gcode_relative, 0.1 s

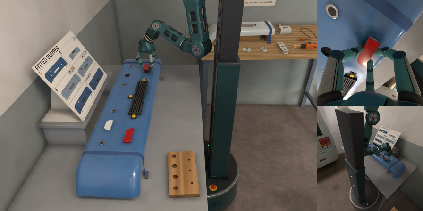R 304 -95 141, 1 0 -100, -100 2 -1, 34, tips 0 -30 153, 19 11 150, -20 12 151. Base. Camera 72 1341 845, 11 -82 -56, -99 -9 -6

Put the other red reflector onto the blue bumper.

G91 G1 X-0.1 Y0.0 Z-1.7 A0.0 B0.0 C0.0 S18.7
M100 (index) 0.0 -1.0 -0.7
